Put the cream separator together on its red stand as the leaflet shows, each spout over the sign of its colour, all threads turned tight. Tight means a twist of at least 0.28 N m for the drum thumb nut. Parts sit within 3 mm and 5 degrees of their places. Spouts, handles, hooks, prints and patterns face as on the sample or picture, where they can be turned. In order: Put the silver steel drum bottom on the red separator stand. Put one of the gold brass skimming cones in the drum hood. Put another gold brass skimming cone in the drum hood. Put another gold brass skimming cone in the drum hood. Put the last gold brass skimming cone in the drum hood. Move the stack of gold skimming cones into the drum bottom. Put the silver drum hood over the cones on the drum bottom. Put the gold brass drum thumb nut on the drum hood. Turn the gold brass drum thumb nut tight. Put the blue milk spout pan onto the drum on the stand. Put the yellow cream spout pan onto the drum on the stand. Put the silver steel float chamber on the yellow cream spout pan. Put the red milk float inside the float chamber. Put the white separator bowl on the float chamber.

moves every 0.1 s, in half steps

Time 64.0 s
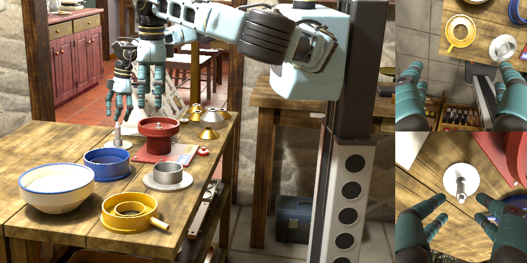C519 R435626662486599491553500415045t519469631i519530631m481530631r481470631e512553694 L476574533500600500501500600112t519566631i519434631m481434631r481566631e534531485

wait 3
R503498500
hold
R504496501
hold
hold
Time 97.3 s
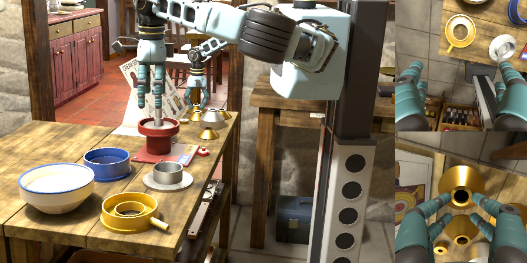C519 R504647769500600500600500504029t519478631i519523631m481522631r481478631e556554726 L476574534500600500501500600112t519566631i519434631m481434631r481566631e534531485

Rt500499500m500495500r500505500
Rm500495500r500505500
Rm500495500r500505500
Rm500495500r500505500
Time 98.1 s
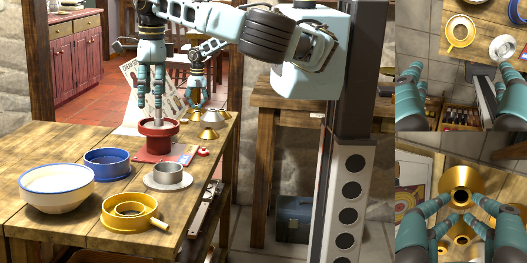C519 R504647769500600500600500504031t519477631i519524631m481510631r481489631e556554726 L476574534500600500501500600112t519566631i519434631m481434631r481566631e534531485

Rm500495500r500505500
Rm500495500r500505500
Rt500504499i500494498m500496498r500504498
Rt500508498i500488497m500491495r500509495
Rt500512496i500482494m500486491r500515491
Rm500486492r500514492
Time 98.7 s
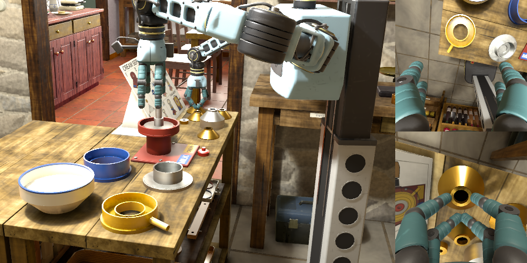C519 R504647769500600500600500504026t519479630i519522631m481506630r481495630e556554726 L476574534500600500501500600112t519566631i519434631m481434631r481566631e534531485

Ri500483494m500486493r500514493
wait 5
R503496500
R503494500
R501492498
R501490498
R501486498
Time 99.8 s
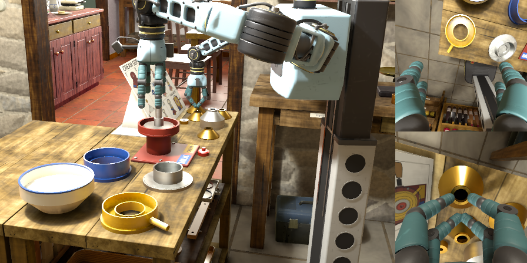C519 R504645769500600500600500504015t519484629i519515629m481506630r481495630e557554726 L476574533500600500501500600112t519566631i519434631m481434631r481566631e534531485

R502488497t500504499i500491497m500489495r500511495
Rt500504499i500492497m500488494r500512494
R501490498t500506498i500491497m500486493r500513493
Rt500506499i500492498m500485493r500515493
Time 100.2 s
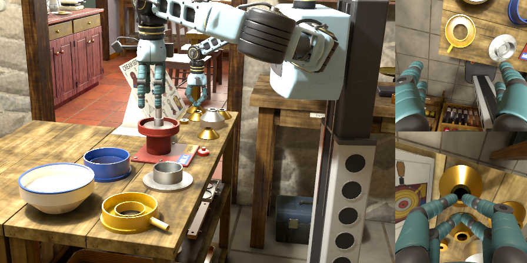C519 R504644769500600500600500504003t519488628i519508626m481506630r481494630e558553726 L476574534500600500501500600112t519566631i519434631m481434631r481566631e534531485

Ri500495499m500484493r500516493
Rt500498504i500505505m500499501r500501501
Rt500498503i500505505
Rt500500502i500503504m500498500r500502500
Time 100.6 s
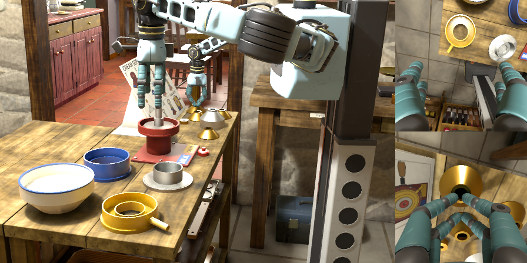C519 R504644769500600500600500504005t519488631i519510630m481507632r481493632e558553726 L476574534500600500501500600112t519566631i519434631m481434631r481566631e534531485

Rt500504501i500499502
R501498498t500497500i500505500m500508499r500492499
R497496498t500496500i500505500
R491496499
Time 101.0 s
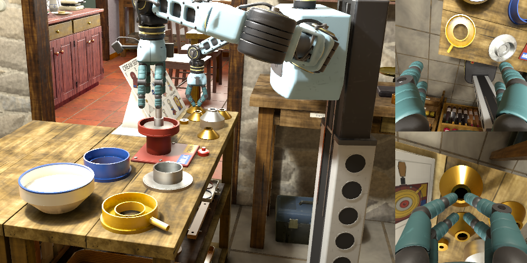C519 R504644769500600500600500504010t519487631i519513631m481512631r481488631e557553726 L476574534500600500501500600112t519566631i519434631m481434631r481566631e534531485

R486496499
R484496498
R486496499
R488496499
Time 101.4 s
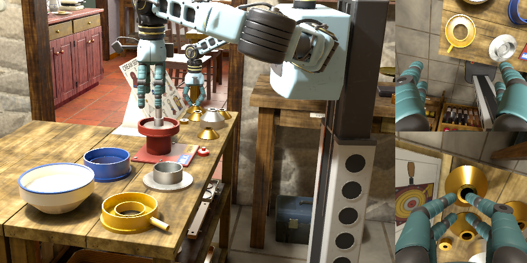C519 R501644769500600500600500504012t519486631i519514631m481515631r481485631e555554726 L476574534500600500501500600112t519566631i519434631m481434631r481566631e534531485

R493500500
R496504499
R500510497
R501514498
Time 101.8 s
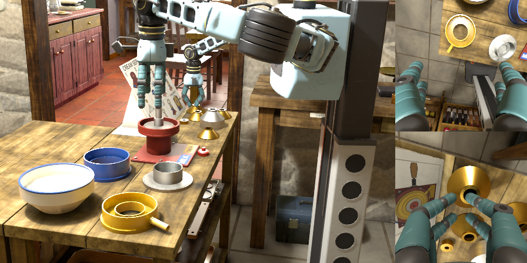C519 R500645769500600500600500504012t519486631i519514631m481515631r481485631e553555725 L476574534500600500501500600112t519566631i519434631m481434631r481566631e534531485

R501514498
R501512498
R501508498
hold
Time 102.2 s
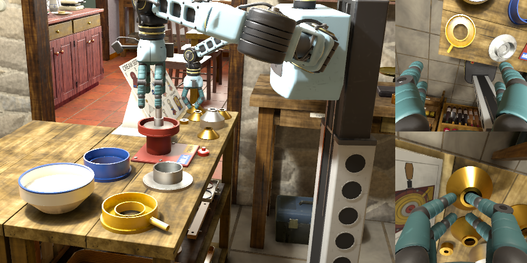C519 R500647769500600500600500504012t519486631i519514631m481515631r481485631e552556725 L476574534500600500501500600112t519566631i519434631m481434631r481566631e534531485

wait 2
Rt500503500i500497500m500497500r500503500
Rt500505500i500495500m500496500r500504500
Rm500496500r500504500
Rt500505500i500495500m500496500r500504500
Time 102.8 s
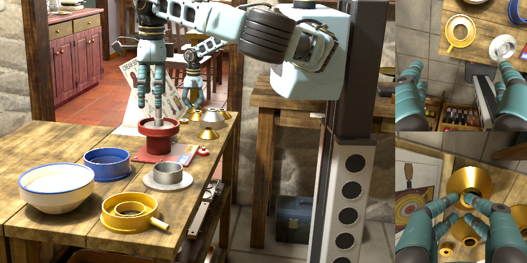C519 R500647769500600500600500504005t519490631i519511631m481512631r481488631e552556725 L476574534500600500501500600112t519566631i519434631m481434631r481566631e534531485

Rt500505500i500495500m500496500r500504500
Rt500499500i500500499m500496500r500504500
Ri500500499m500496500r500505500
Rt500501499i500497499r500502500
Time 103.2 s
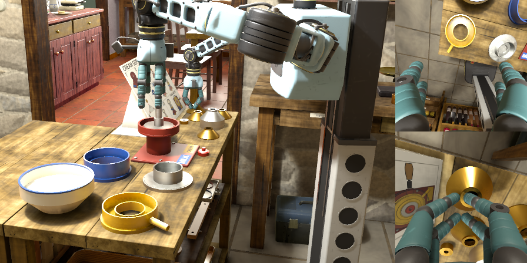C519 R500647769500600500600500504005t519490631i519511631m481507631r481493631e552556725 L476574533500600500501500600112t519566631i519434631m481434631r481566631e534531485

Rt500509497i500488496m500492496r500508496
Rt500516494i500478490m500482490r500518490
Rt500519490i500471482m500475483r500525483
Ri500471482m500476484
Ri500470482
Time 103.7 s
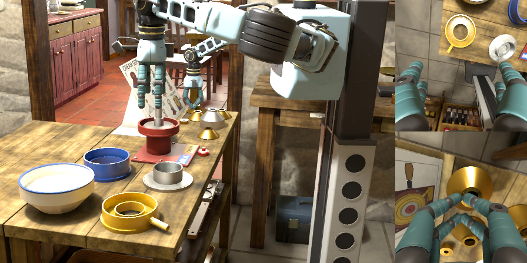C519 R500647769500600500600500504000t519494630i519509631m481505630r481495630e552556725 L476574533500600500501500600112t519566631i519434631m481434631r481566631e534531485

Rr500524485
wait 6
R501496498
R501494498
R501490498
R504486498
R504484498
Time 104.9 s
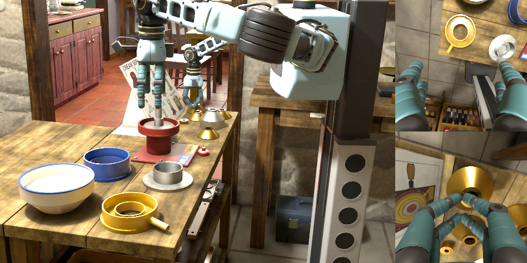C519 R500646769500600500600500504000t519494630i519509631m481505630r481495630e553556725 L476574534500600500501500600112t519566631i519434631m481434631r481566631e534531485

R502486497
R502490497
R501492498
hold
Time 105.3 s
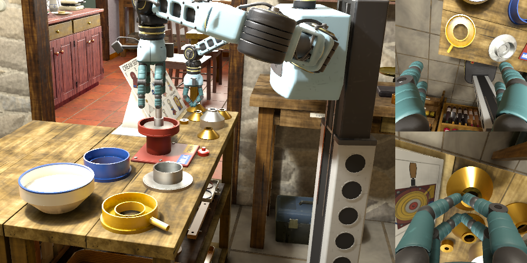C519 R500645769500600500600500504000t519494630i519509631m481505630r481495630e553555725 L476574534500600500501500600112t519566631i519434631m481434631r481566631e534531485

hold
Rt500516492i500470481
R502490497
R505478494
R505466486
